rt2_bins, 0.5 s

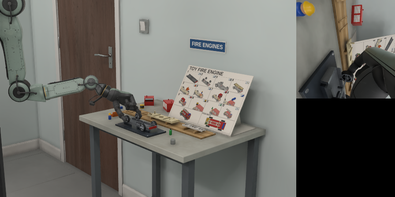R 512 -335 50, 1 -77 -64, 100 0 2, 51, tips 19 8 149, 19 102 150, 8 54 76, -14 52 67. Base. Camera -753 -1954 648, 63 74 -24, 76 -65 0

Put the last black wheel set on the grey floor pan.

0 128 128 118 128 128 128 176 128 128 128 128 128 128 128 128 128 128 128 128 128 128 128
